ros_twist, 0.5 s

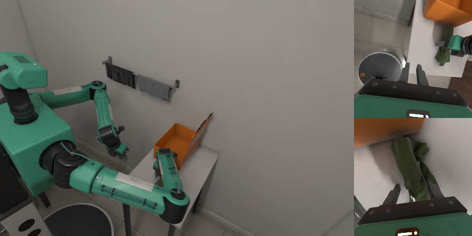R 498 -347 19, 1 0 -100, 12 -99 0, 72. L 360 -174 174, 28 -11 -95, 19 -97 17, 20. Base. Camera -91 -816 1063, 65 46 -61, 64 -76 10

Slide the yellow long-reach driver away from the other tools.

right_twist: {linear: {x: -0.011, y: -0.003, z: 0.107}, angular: {x: 0.00, y: 0.00, z: 0.00}}
right_gripper: {position: 0.075}
left_twist: {linear: {x: 0.000, y: 0.000, z: 0.000}, angular: {x: 0.00, y: 0.00, z: 0.00}}
left_gripper: {position: 0.020}
cmd_vel: {linear: {x: 0.000, y: 0.000}, angular: {z: 0.000}}
